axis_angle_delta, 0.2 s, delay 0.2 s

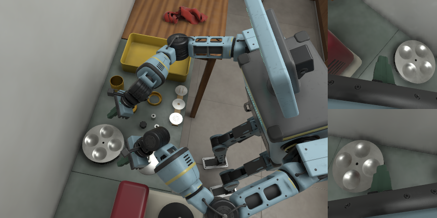R 698 -143 111, 64 4 -77, 8 -100 2, 0. L 673 91 158, 63 6 -77, 11 -99 1, 0. Base. Camera 627 397 1107, -14 -47 -87, -98 18 6

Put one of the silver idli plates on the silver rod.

right position: 5.1 -2.4 -1.3; rotation: 0.16 -0.98 0.09 0.2
left position: 5.7 -3.0 -6.6; rotation: -0.20 -0.93 -0.32 0.4
base: 0.0 0.0 0.0
